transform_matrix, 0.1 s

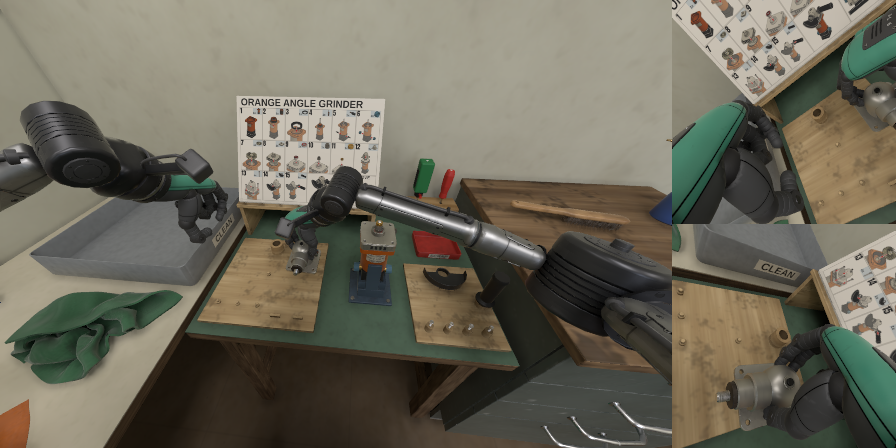R 523 78 136, 1 1 -100, 69 72 1, 39, tips 15 20 124, 24 74 125, 7 74 125, -10 43 56, -22 42 51. L 470 225 242, 0 0 -100, -100 9 0, 15, tips 17 -26 106, 17 -69 107, 6 -44 74, -10 -40 66, -21 -39 59. Base. Head 0 31. Camera 154 0 518, 77 0 -64, 0 -100 0
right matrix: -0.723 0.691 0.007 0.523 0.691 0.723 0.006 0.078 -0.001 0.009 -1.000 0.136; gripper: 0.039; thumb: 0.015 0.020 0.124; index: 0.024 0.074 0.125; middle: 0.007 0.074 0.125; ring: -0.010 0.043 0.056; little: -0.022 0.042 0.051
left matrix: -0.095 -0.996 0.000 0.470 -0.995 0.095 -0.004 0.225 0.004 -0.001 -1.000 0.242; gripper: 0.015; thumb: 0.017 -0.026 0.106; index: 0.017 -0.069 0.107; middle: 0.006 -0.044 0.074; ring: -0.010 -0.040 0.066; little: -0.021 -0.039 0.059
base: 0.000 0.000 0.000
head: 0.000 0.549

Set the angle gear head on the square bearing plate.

right matrix: -0.723 0.690 0.003 0.522 0.690 0.723 0.005 0.047 0.001 0.005 -1.000 0.188; gripper: 0.025; thumb: 0.018 0.056 0.112; index: 0.022 0.055 0.120; middle: 0.006 0.056 0.119; little: -0.021 0.042 0.051
left matrix: -0.095 -0.996 0.001 0.470 -0.996 0.095 -0.003 0.225 0.003 -0.001 -1.000 0.243; gripper: 0.016; thumb: 0.017 -0.025 0.106
